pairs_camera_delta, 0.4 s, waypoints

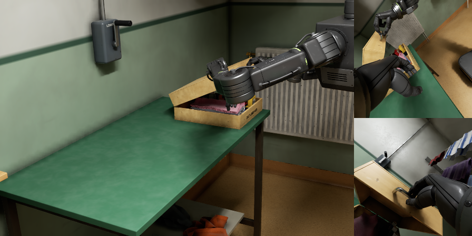R 323 -218 2011, -79 34 51, -43 -90 -8, 6, tips 13 29 105, 20 46 105, 5 49 105, -9 34 54, -18 33 49. L 217 -47 1803, 4 94 33, -49 31 -82, 35, tips 12 -16 104, 20 -63 105, 5 -63 105, -8 -34 56, -18 -32 50. Base. Camera 1532, -4 -94 -33

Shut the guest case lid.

R: position x=+20 y=+45 z=+5 rotation rx=-0.8 ry=+0.4 rz=-1.3 grip=-1 thumb thumb_x=+0 thumb_y=+1 thumb_z=-1 index index_x=+0 index_y=+2 index_z=+0 middle middle_x=+0 middle_y=+0 middle_z=+0 ring ring_x=+0 ring_y=+0 ring_z=+0 little little_x=+1 little_y=+0 little_z=+1 | L: position x=+0 y=+0 z=-1 grip=+1 thumb thumb_x=+0 thumb_y=+0 thumb_z=+0 index index_x=+0 index_y=+1 index_z=+0 middle middle_x=+0 middle_y=+0 middle_z=+0 ring ring_x=+0 ring_y=+0 ring_z=+0 little little_x=+0 little_y=+0 little_z=+0 | base forward=+0 left=+0 turn_left=+0.0
